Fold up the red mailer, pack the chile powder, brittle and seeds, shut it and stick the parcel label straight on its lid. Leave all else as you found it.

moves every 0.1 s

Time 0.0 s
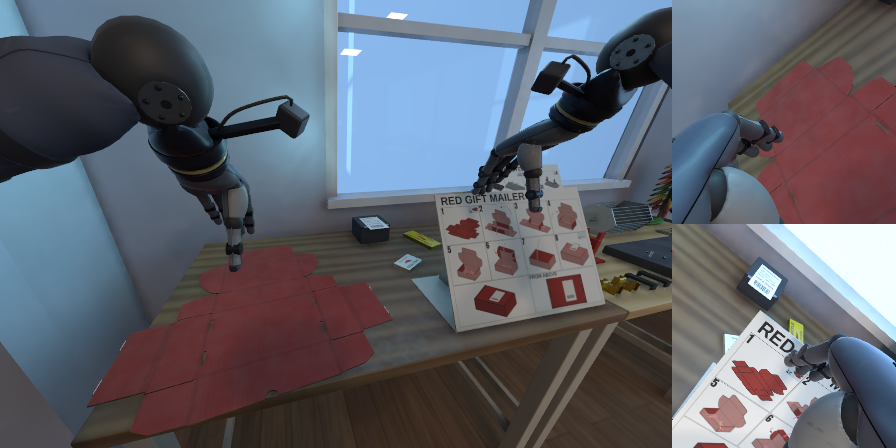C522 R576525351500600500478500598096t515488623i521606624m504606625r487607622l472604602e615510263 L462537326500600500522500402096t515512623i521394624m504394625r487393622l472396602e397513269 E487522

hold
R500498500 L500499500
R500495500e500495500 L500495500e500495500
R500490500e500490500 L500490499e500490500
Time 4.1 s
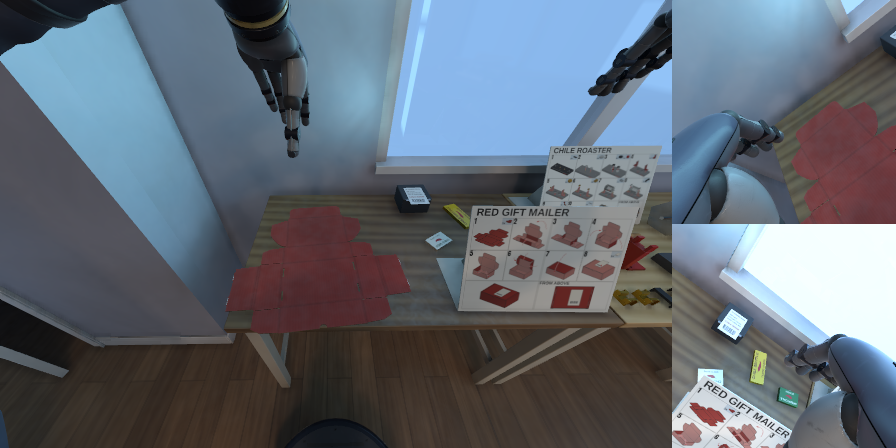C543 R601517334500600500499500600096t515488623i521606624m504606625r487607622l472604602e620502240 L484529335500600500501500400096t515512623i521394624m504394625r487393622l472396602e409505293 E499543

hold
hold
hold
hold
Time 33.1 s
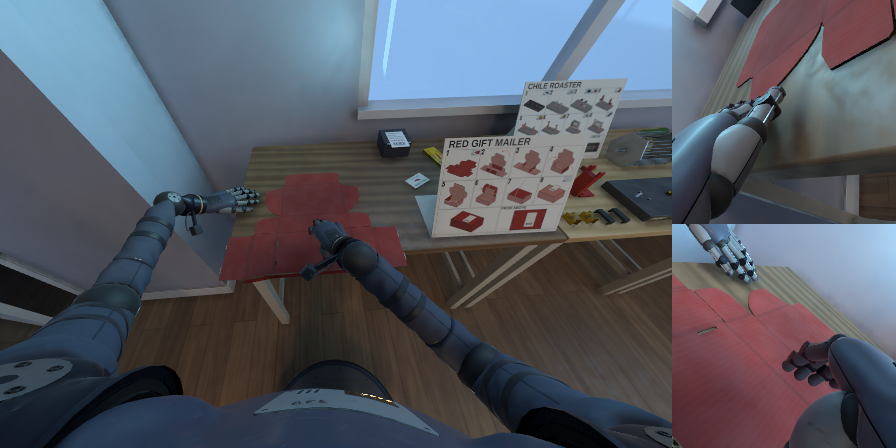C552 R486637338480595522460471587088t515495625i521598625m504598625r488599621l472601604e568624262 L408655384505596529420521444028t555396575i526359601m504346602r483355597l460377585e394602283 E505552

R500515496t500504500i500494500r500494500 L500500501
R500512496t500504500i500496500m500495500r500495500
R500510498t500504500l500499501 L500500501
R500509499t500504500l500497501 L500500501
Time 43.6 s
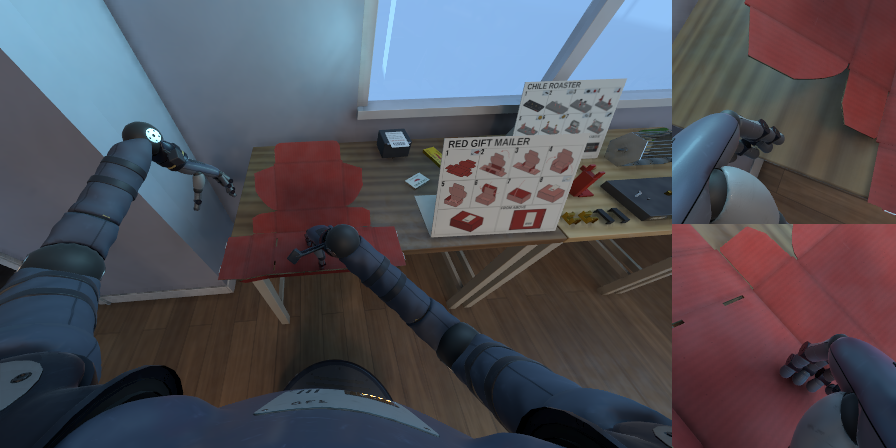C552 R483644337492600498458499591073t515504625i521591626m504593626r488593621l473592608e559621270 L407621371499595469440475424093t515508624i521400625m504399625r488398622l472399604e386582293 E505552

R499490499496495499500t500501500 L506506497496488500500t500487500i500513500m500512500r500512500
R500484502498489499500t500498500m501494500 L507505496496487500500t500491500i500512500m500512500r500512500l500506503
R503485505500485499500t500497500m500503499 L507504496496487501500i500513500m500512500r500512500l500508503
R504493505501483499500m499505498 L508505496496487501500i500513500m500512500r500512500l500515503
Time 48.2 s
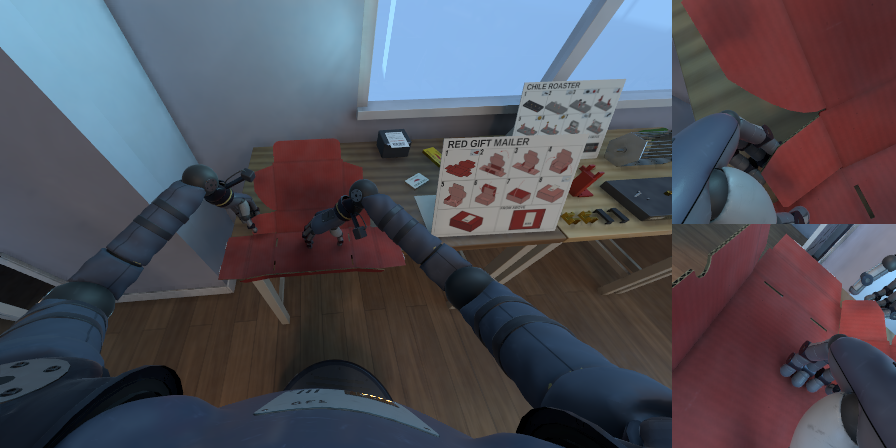C552 R490644347500600501400500495075t516501624i521593625m505590625r488593621l473592608e565604293 L435636358529591469508466406034t515477624i521427626m504428625r488428622l472426609e385595280 E505552

Ri500499500m499511503 L512488482516500497500
Rt498501500m499512503 L519491485515500500500i500502499
L524495489514501503500i501503499
Rm499513502 L527499493511501505500
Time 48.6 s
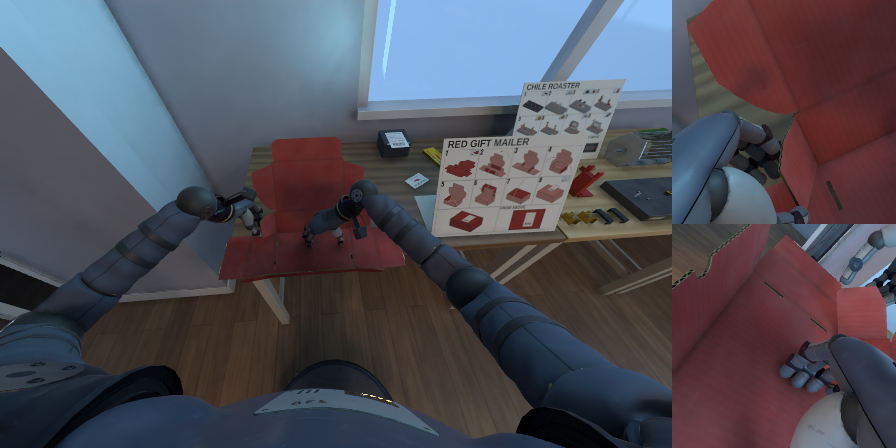C552 R490644347499600501400499495075t515501624i521592625m504590625r488593621l473592608e565604293 L443631352528596491508489401034t515477624i521427625m504428625r488428622l472426609e381596270 E505552

Rt498501500 L528502496507501507500
Rm499513502 L528506500502501509500i500502500
Rm499514502 L527508504499501509500
Rt498501500 L525512509496500510500
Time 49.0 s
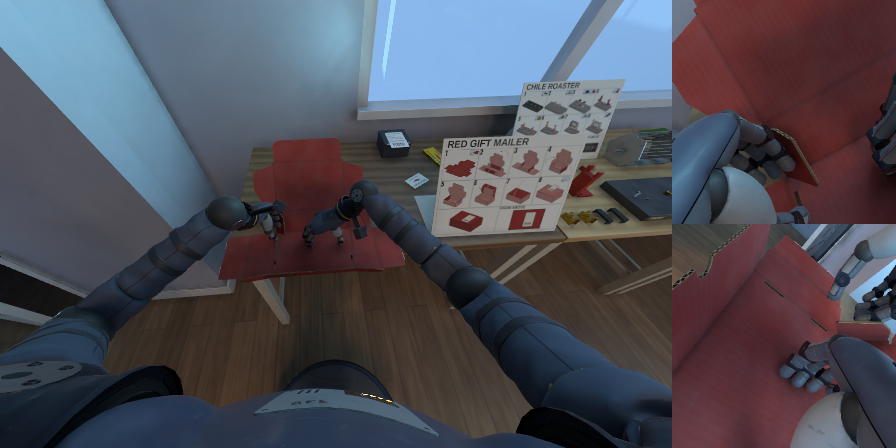C552 R490644347499600501400499495074t515502624i521592625m504590625r488593621l473592608e565604293 L454633351517599497508496400033t515477624i521430625m504428625r488428622l472426609e389603276 E505552

Rm498514502 L522515512495500510500
L518516514496501509500
Rm498515502 L513516514497501507500i500499500
L508514512498501505500
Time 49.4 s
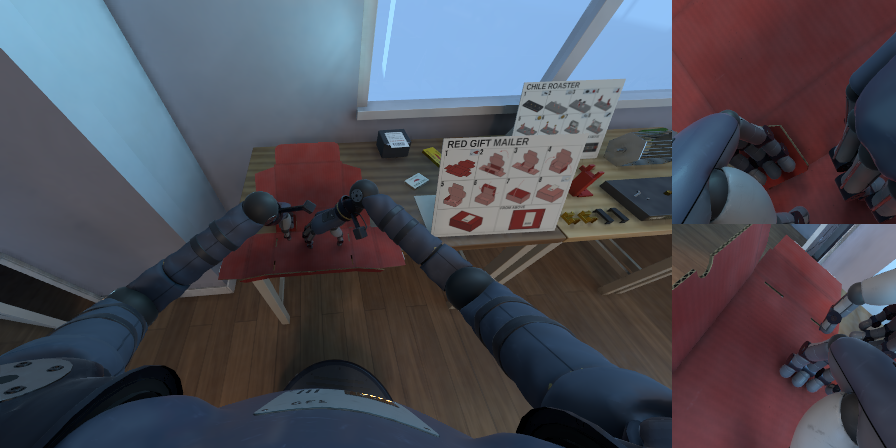C552 R490644347499600501400499495074t515502624i521592625m504591625r488593621l473592608e564604293 L462638355503600492508491401032t515477624i521431625m504428625r488428622l472426609e401606285 E505552

L504511509i500498500
L501507506500500501500
Rt498500500 L498502503500500500500
Rm499516501 L492494497501500497500i500498501
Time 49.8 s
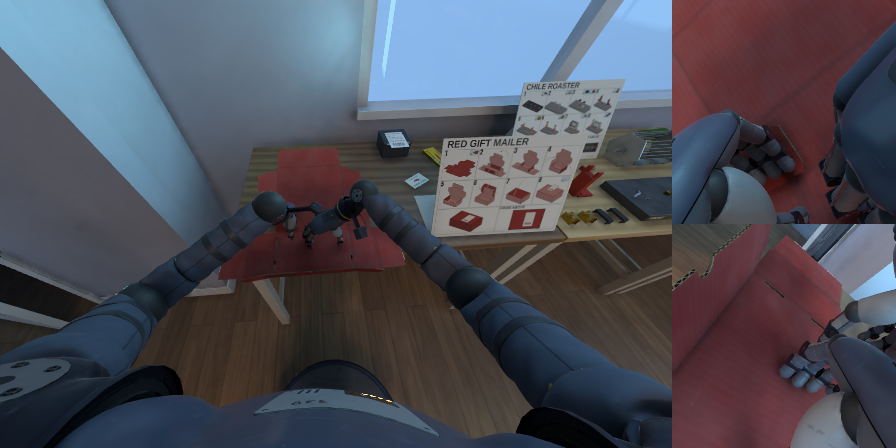C552 R490644347499600501400499495074t515502624i521592625m504591625r488593621l473592608e565604293 L463641357501600491508491401033t515477624i521430625m504429625r488428622l472426609e403607287 E505552

L483484493503500493500i500498501
Rt498499500 L471477489505499490500i500498501
L463473488506501489500e454479470
L465470493505507492500i500500499
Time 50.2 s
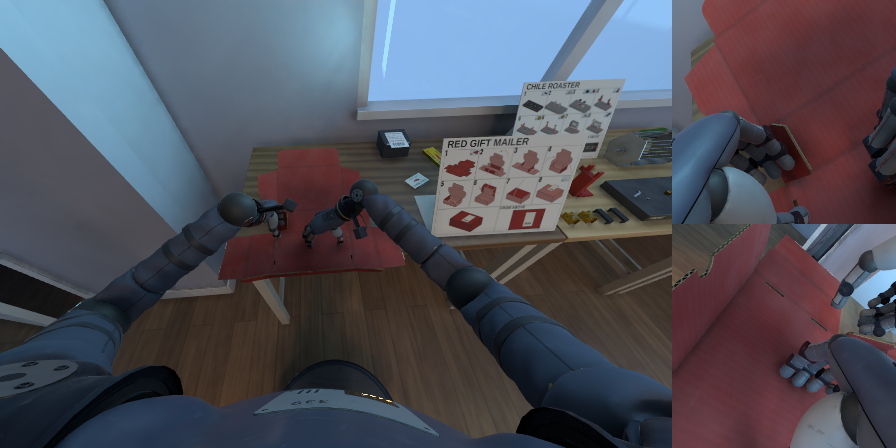C552 R490644347499600501400499495074t515503624i521592625m504591625r488593621l473592608e565604293 L453631352513599499507498400034t515477624i521428626m504428625r488428622l472426609e388602277 E505552

Rt498498500 L471468500502512495500i500501499
L481472505500516498500i500501500
L489479506499518499500
L496490505499519500500
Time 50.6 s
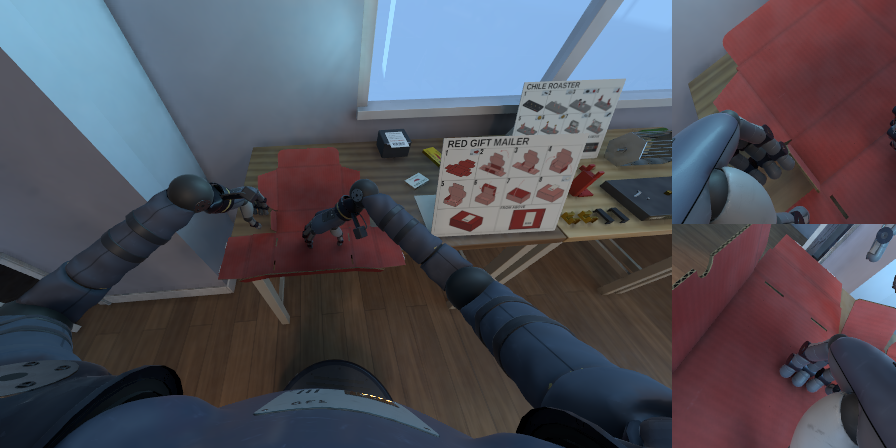C552 R490644347500600501400500495074t515503625i521592625m504591625r488593621l473592608e565604293 L445618352517599497485500401033t515477624i521429626m504428625r488428622l472426609e377590274 E505552

Rt498498500m498516501 L500498505499519500500
L502503505498519500500
Rm498517501 L502503505498519501500
Rt498497500 L503503505498519501500
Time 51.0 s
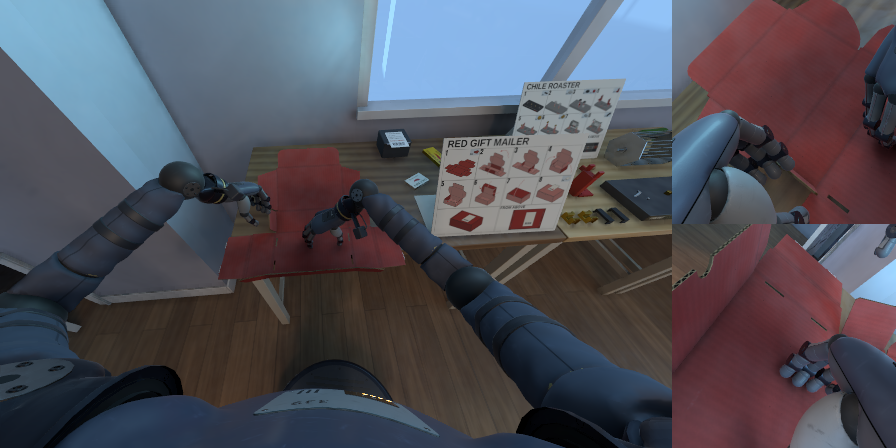C552 R490644347500600501400500495074t515503625i521592625m504591625r488593621l473592608e565604293 L445617352515599492461498408033t515477624i521429626m504428625r488428622l472426609e377587276 E505552

Rm499517501 L502503505498519500500
Rt498497499 L502503505498519500500
L503503505499519500500
L503503504499519501500
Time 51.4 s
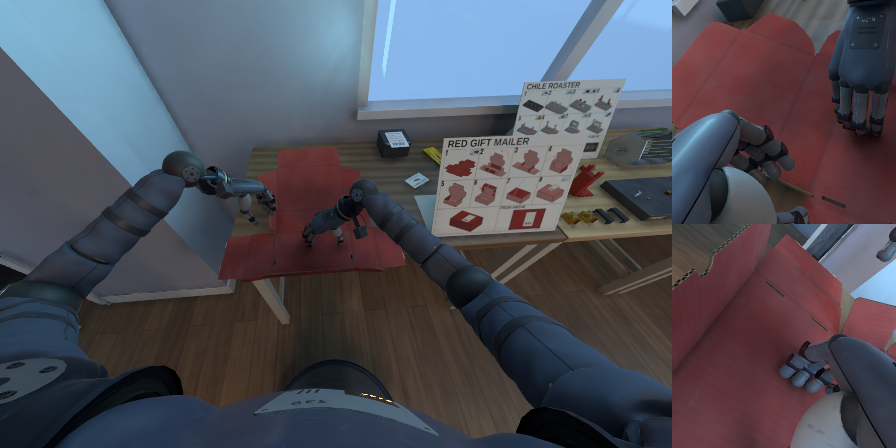C552 R490644347499600501400499495076t514501624i521592625m504592625r488593621l473592608e565604293 L447618353510598485433496426033t515477624i521429626m504428625r488428622l472426609e380588281 E505552

L502503504498518501500
Rt500499500 L502503504498518500500
L503503504498519500500
Rt501499500m498517501 L503503505499519501500
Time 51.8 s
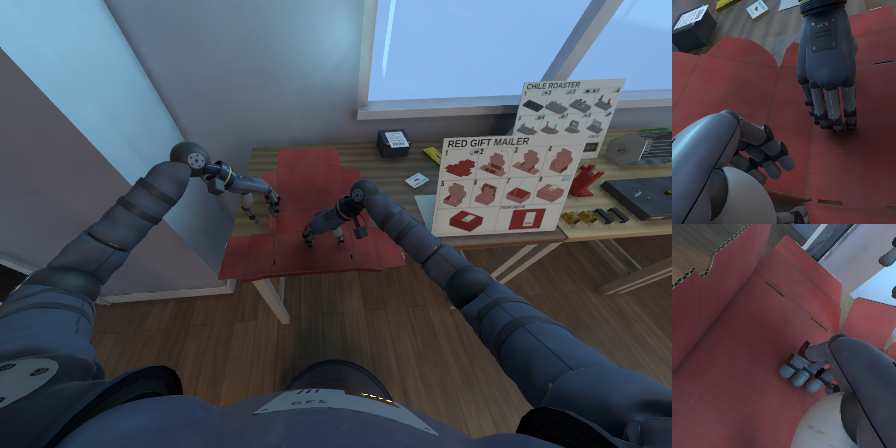C552 R490644347499600501400499495076t514501624i521592625m504592625r488593621l473592608e565604293 L448618354504598481415494447033t515477624i521429626m504428625r488428622l472426609e384588287 E505552

Rt501500500 L503503505499519501500
L502503504498519500500
L502503504498519500500
Rt502500500 L503503504498518501500
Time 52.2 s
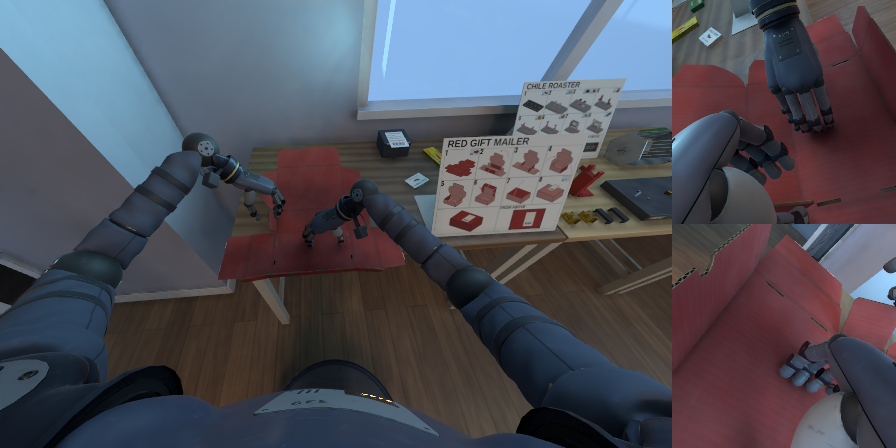C552 R490644347499600501400499495076t514501624i521592625m504592625r488593621l473592608e565604293 L449619354498598479404492473033t515477624i521429626m504428625r488428622l472426609e390588294 E505552

L502502504498516501500
Rt502501500 L501502503499510500500
hold
Rm497516501
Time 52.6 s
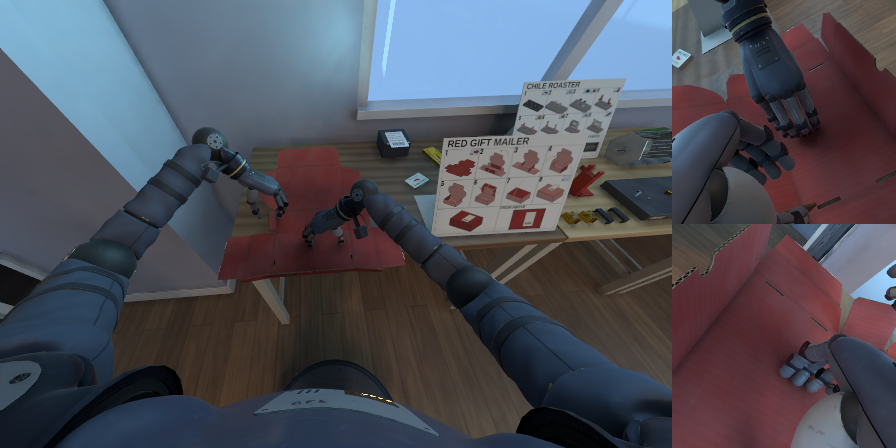C552 R490644347499600501400499495076t514501624i521592625m504592625r488593621l473592608e565604293 L450619355494598479401491489033t515477624i521429626m504428625r488428622l472426609e394587298 E505552

Rt503501501
hold
hold
L498503503
Rt503501500
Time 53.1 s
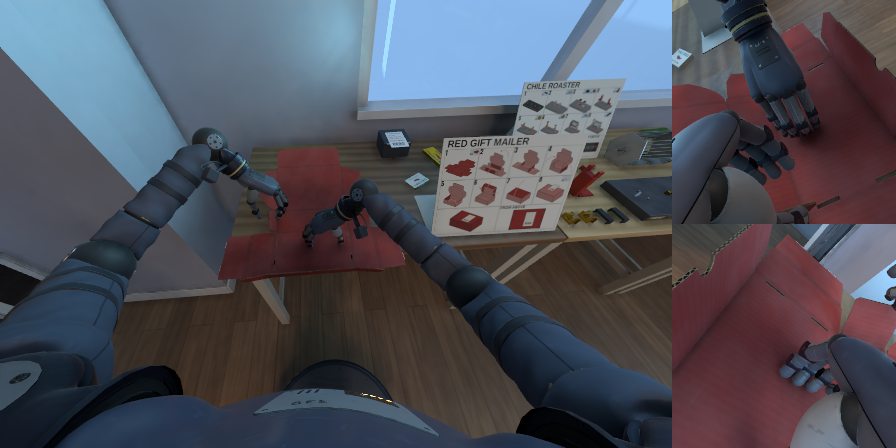C552 R490644347500600501400500494076t514501625i521592625m504592625r488593621l473592608e565604293 L450619355494598479401491489033t515477624i521429626m504428625r488428622l472426609e394587298 E505552

L498503503
Rt504502500m497515501
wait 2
L497507504
L495516508
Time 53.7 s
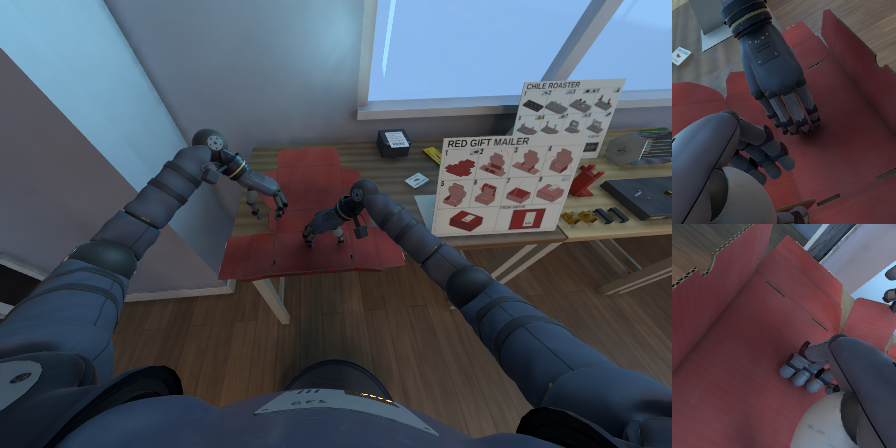C552 R490644347499600501400499494076t515501624i521592625m504592625r488593621l473592608e565604293 L449620355494598479401491488033t515477624i521429626m504428625r488428622l472426609e394587298 E505552

Rm497515502 L495524508
L497527506
L498524504
L499519503
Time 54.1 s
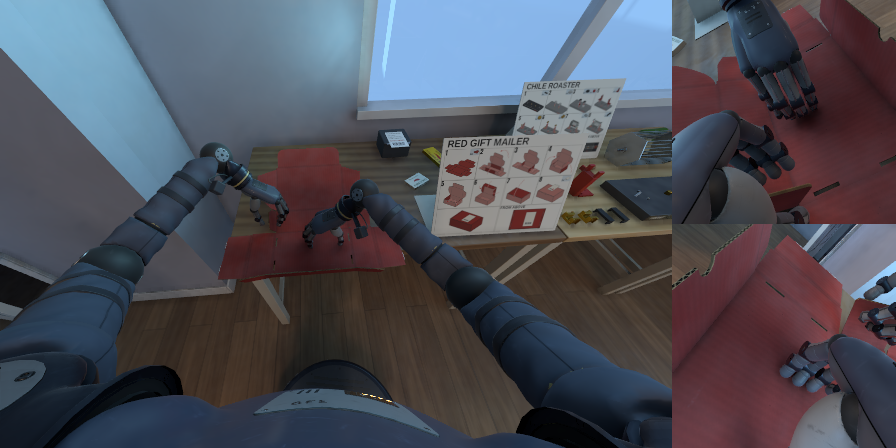C552 R490644347499600501400499494076t516501624i521592625m504592625r488593621l473592608e565604293 L449630357494597478401491489033t515477624i521429626m504428625r488428622l472426609e396590297 E505552

L499513502
Rt503503500
hold
hold
Rt501502501 Li500502500m500501500r500501500l500501500
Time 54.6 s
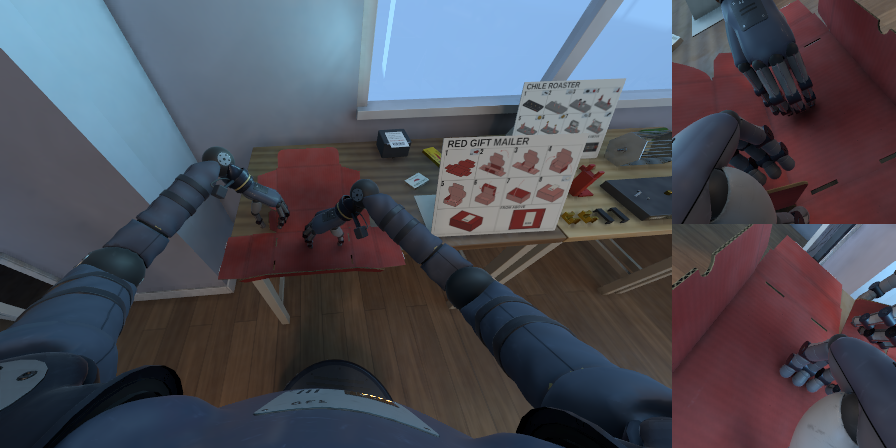C552 R490644347499600501400499494075t517502624i521592625m504592625r488593621l473592608e565604293 L449632357494597479401491489033t515477624i521429626m504428625r488428622l472426609e396591297 E505552

Lt500496500i500506500m500505500r500505500l500505500
Rt500502501
Rm498515501 Li500506500m500505500r500505500l500505500
Lt500497500i500506500m500505500r500505500l500505500
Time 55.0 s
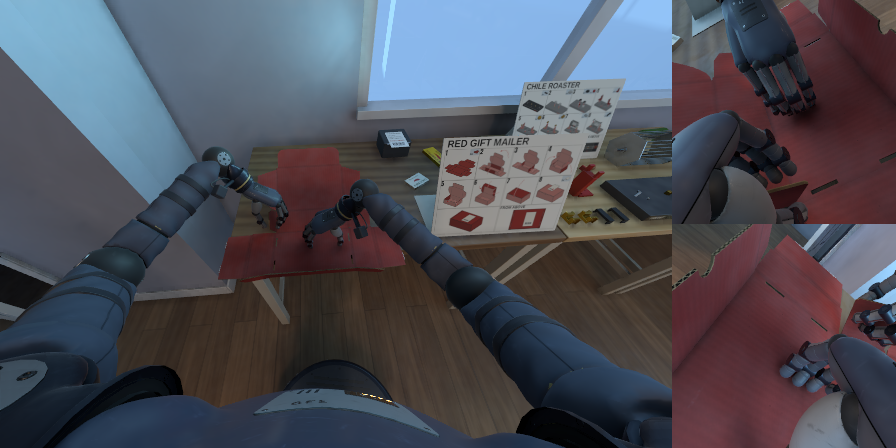C552 R490644347499600501400499495075t517502625i521592625m504592625r488593621l473592608e565604293 L449632357494598479401491489024t515474624i521435626m504434625r488434622l472431609e396591297 E505552

Rt500502500 Lt500497500i500506500m500505500r500505500l500506500
Rt499501500 Lt500497500i500506500m500505500r500505500l501506500
Lt500496500i500507500m500505500r500505500l501506500
Rm498516501 Lt500496500i500506500m500505500r500505500l500506500
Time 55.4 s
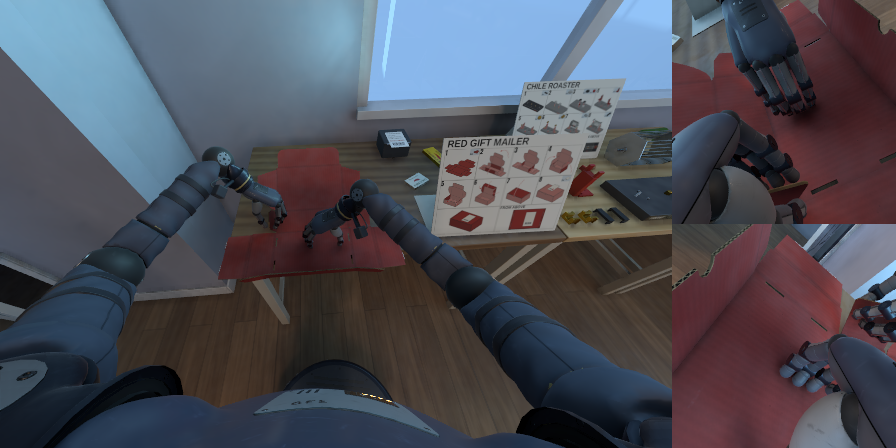C552 R490644347499600501400499495075t516502625i521592625m504592625r488593621l473592608e565604293 L449632357494598479401491489013t515470624i521443626m504440625r488440622l473439609e396591297 E505552

Rt498501500 Lt500496500i500507499m500505500r500505500l500505500
Lt499496500i500506499m500505500r500505500l500506500
Rt498501499 Lt499496500m500505500r500505500l500506500
Lt500496500m500505500r500505500
